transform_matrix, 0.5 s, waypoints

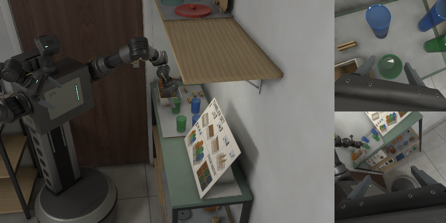R 289 -135 1203, 36 58 -73, 55 -77 -34, 110. L 461 529 906, 40 10 -91, 25 -97 0, 80. Base. Camera 1446 -754 1964, -52 63 -57, 77 64 0
right matrix: 0.755 0.547 0.362 0.289 0.277 -0.766 0.581 -0.135 0.595 -0.338 -0.729 1.203; gripper: 0.110
left matrix: 0.881 0.253 0.400 0.461 0.232 -0.967 0.102 0.529 0.413 0.003 -0.911 0.906; gripper: 0.080
base: 0.000 0.000 0.000

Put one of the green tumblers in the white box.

right matrix: 0.755 0.547 0.361 0.290 0.277 -0.766 0.581 -0.134 0.594 -0.339 -0.730 1.203
left gripper: 0.051
